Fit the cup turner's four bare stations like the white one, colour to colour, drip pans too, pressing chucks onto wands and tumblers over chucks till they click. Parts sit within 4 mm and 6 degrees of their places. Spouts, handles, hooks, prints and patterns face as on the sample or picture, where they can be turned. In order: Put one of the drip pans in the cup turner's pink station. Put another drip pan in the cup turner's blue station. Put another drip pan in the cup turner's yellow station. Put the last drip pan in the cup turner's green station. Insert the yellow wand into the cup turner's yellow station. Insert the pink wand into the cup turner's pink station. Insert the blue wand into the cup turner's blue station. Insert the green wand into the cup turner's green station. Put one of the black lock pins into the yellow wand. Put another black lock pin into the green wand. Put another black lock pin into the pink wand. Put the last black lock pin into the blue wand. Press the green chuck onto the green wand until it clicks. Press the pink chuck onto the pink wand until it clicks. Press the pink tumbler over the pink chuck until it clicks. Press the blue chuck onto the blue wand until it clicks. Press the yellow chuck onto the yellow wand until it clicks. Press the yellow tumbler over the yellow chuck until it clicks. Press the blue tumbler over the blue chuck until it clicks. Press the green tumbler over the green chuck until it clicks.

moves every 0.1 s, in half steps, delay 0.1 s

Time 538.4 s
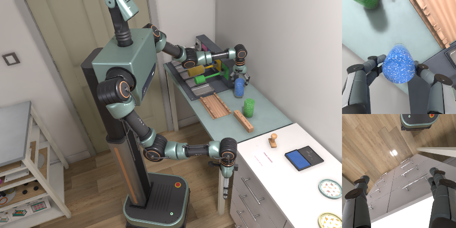C541 R538761417500600500522500598126t500425646i512574647m488574647e462713434 L589753598506600501411505545054t500537645i512466646m488466647e507693589

hold
L494494501
hold
hold
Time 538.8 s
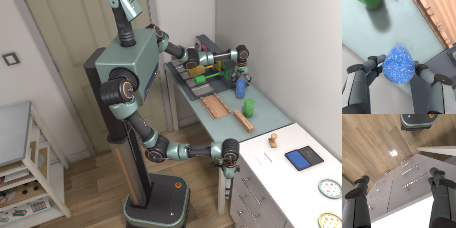C541 R539761417500600500522500598126t500425646i512574647m488574647e462713434 L591754597506600501411505545054t500537645i512466646m488466647e508693589

hold
hold
hold
hold
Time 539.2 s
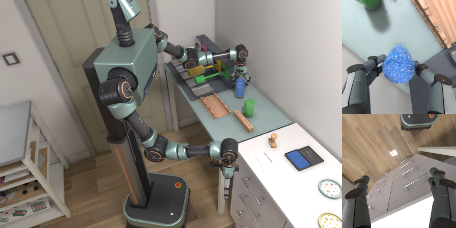C541 R539761417500600500522500598126t500425646i512574647m488574647e461713434 L590753597506600501411505545054t500537645i512466646m488466647e507693590

L493496503499504494500
L488494508497510485500
L483496511496514479500
L483496511497516477500
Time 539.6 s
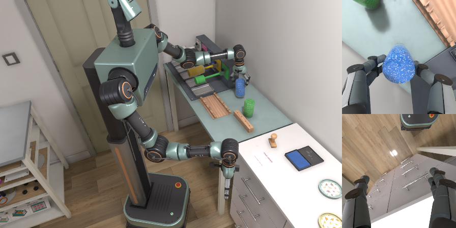C541 R539761417500600500522500598126t500425646i512574647m488574647e461713434 L590753598512599499413511549054t500537645i512466646m488466647e504695592

L481498510496518472500
L479498510495522468500
L475500511495522468500
L475498511495522468500
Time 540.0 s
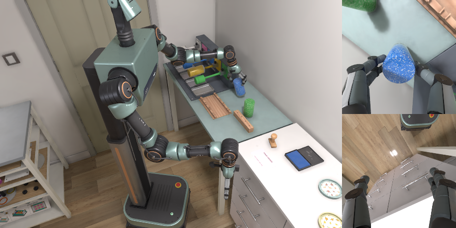C541 R539761417500600500522500598126t500425646i512574647m488574647e461713434 L587754600532595493425529560054t500537645i512466646m488466647e490696604

L475496511497522467500
L475494509497520467500
L474492507497520467500
L472488504498520465500
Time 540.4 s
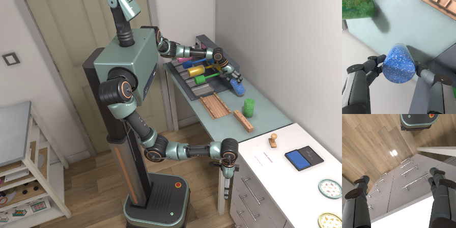C541 R539761417500600500522500598126t500425646i512574647m488574647e462713434 L582753602551584485444546569054t500537645i512466646m488466647e476690617

L471484502500520463500
L467482501502518464500
L466480499502516464500
L464480496503514466500
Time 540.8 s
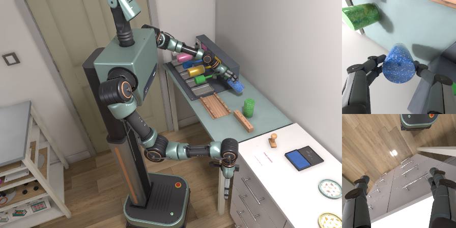C541 R539761417500600500522500598126t500425646i512574647m488574647e462713434 L577750603568569477468557575054t500537645i512466646m488466647e465679627

L472484498504510474500
L479488495504506482500
L483490494501506486500
L482490496503504486500
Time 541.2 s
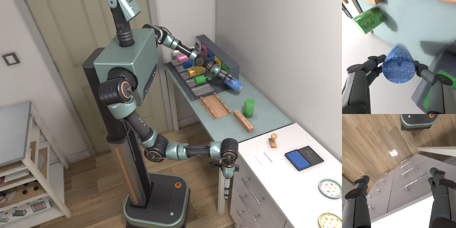C541 R539761417500600500522500598126t500425646i512574647m488574647e462713434 L572748602577557473483560578054t500537645i512466646m488466647e461671632

L482490500505502487500
L478488499505502487500
L464484498507504477500
L449482499511504468500
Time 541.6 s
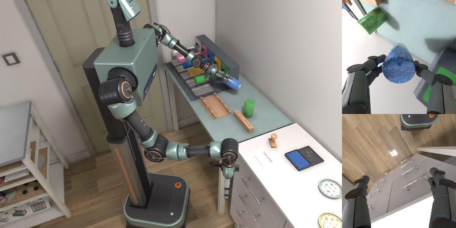C541 R539761417500600500522500598126t500425646i512574647m488574647e462713434 L568746602582550473491559580054t500537645i512466646m488466647e460667633

L437478498514502464500
L433476499516500465500
L430476501518498465500
L428478502520496464500
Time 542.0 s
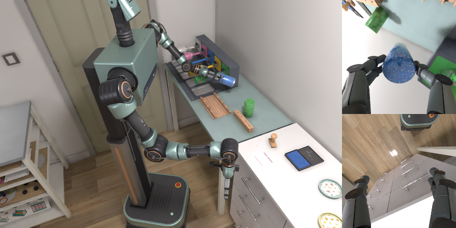C541 R539761417500600500522500598126t500425646i512574647m488574647e462713434 L556742603592531476506550586054t500537645i512466646m488466647e455663635

L425478504520494465500
L425478506519494467500
L422480509521490468500
L423484514523488470500
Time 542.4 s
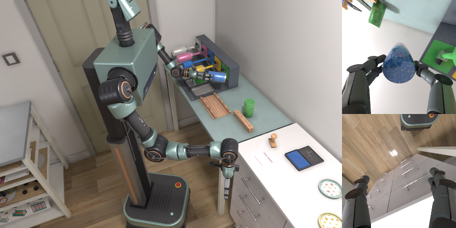C541 R539761417500600500522500598126t500425646i512574647m488574647e462713434 L540738604598511483512534593054t500537645i512466646m488466647e443665633

L420490519525486471500
L412494528524486473500
L404500534524484475500
L399506539525484479500
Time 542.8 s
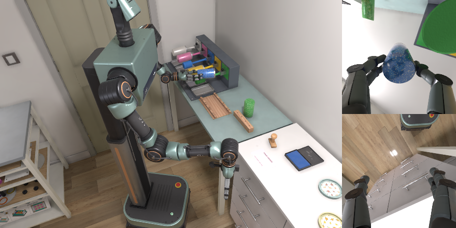C541 R539761417500600500522500598126t500425646i512574647m488574647e462713434 L523736610600493494507515599054t500537645i512466646m488466647e428671626

L398510543524486483500
L398514543523486487500
L398518545523486491500
L399522547522488495500
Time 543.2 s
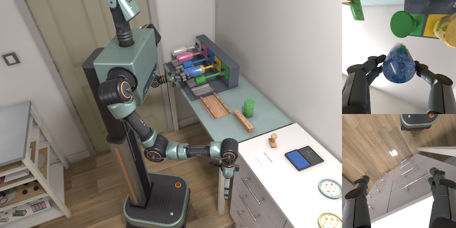C541 R539761417500600500522500598126t500425646i512574647m488574647e462713434 L502738619598482502497497600054t500537645i512466646m488466647e416674618

L404524553521488498500
L411526560521486505500
L423528571523482509500
L432530583526480514500
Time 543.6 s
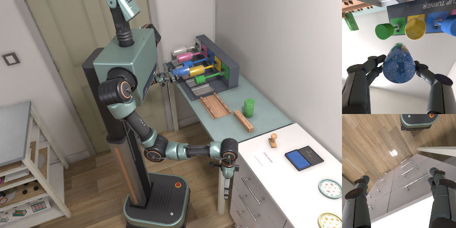C541 R539761417500600500522500598126t500425646i512574647m488574647e462713434 L482744631598483509488481597054t500537645i512466646m488466647e411677612

L452530588525478516500
L465530595525478518500
L482528592522478519500
L494524583520478519500
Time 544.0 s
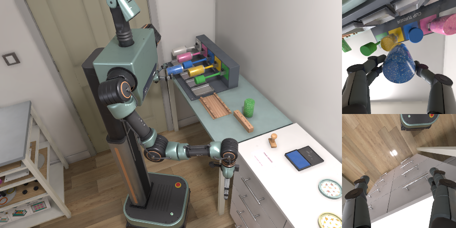C541 R539761417500600500522500598126t500425646i512574647m488574647e462713434 L472751651597492521478462590054t500537645i512466646m488466647e413681611

L502518564515482514500
L503514544512488511500
L502506521
L501500506
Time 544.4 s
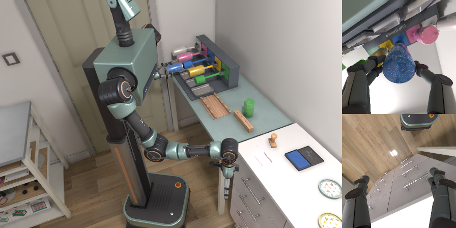C541 R539761417500600500522500598126t500425646i512574647m488574647e462713434 L473755663595499531473450582054t500537645i512466646m488466647e418684612

L500496500500498500500
L498496498
hold
L498498498500500498500
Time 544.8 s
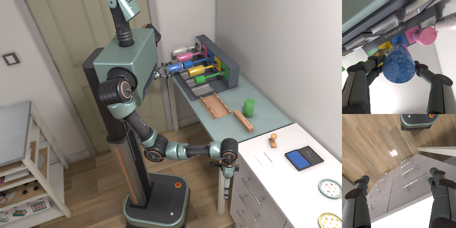C541 R539761417500600500522500598126t500425646i512574647m488574647e462713434 L473755664595499532472450582054t500537645i512466646m488466647e418683612

L505500497
L509502496501500496500t500467490i500529492m500529491
L509500496
L507498497
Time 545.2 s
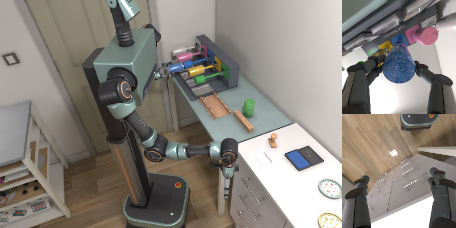C541 R539761417500600500522500598126t500425646i512574647m488574647e462713434 L474756663595497532471450582054t500537645i512466646m488466647e419685612

L512496503
L523496507
L546496514
L565496521
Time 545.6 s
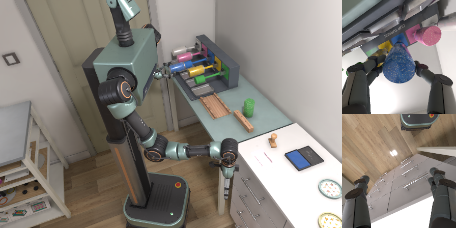C541 R539761417500600500522500598126t500425646i512574647m488574647e462713434 L478756665595497531471450582054t500537645i512466646m488467647e420685612

L576498525
L578500525
L572498524
L565496521
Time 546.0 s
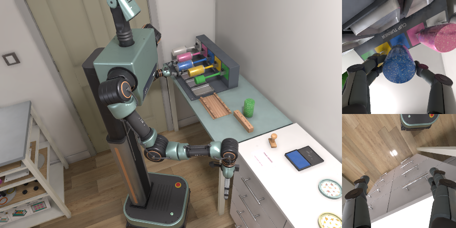C541 R539761417500600500522500598126t500425646i512574647m488574647e462713434 L494756670595497531471450582053t500537645i512466646m488467646e428687615

L548496515502500500500
L538496513
L532496511
L543496511
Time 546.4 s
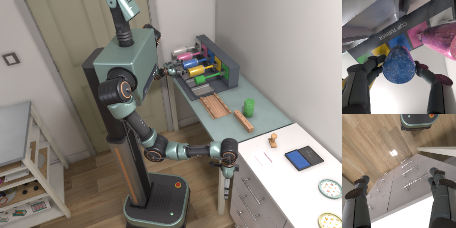C541 R538761417500600500522500598126t500425646i512574647m488574647e462713434 L502756673595497532471450581053t500537645i512466646m488467646e434689616

L545496510t500466489i500527493m500527493
L539496509
L518494500
L501492494
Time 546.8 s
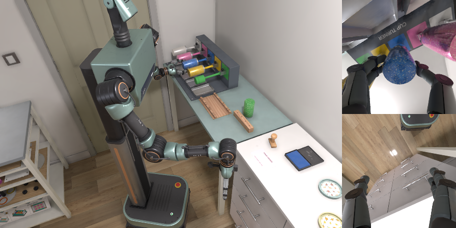C541 R537761417500600500522500598126t500425646i512574647m488574647e462713434 L503756674595497532471449581053t500537645i512467646m488467646e435690616

L493494492
L489496494
L491496494
hold
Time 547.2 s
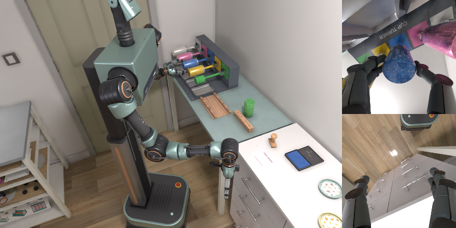C541 R539761417500600500522500598126t500425646i512574647m488574647e462713434 L502755673595497531471450582054t500537645i512466646m488467646e433688617

hold
hold
L500496500
L506496501
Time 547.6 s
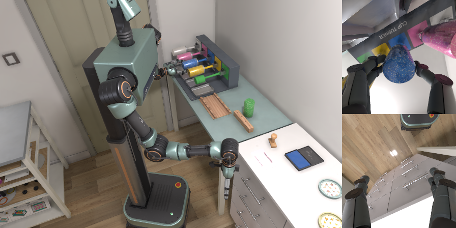C541 R539761417500600500522500598126t500425646i512574647m488574647e462713434 L502755673595497531471450582054t500537645i512466646m488467647e433688617

L506498501
L502500500
hold
hold
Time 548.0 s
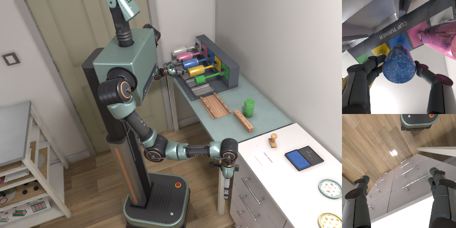C541 R538761417500600500522500598126t500425646i512574647m488574647e462713434 L502755673595497531471450582054t500537645i512466646m488467646e433689617

L498498498t500474493i500521495m500521495
Lt500491499i500507499m500507499
Lt500501500i500499500m500499500
Lt500502500i500498500m500498500
Lt500503500i500497500m500497500
L495498497t500503500i500496500m500496500
L481498494t500512500i500487500m500487500
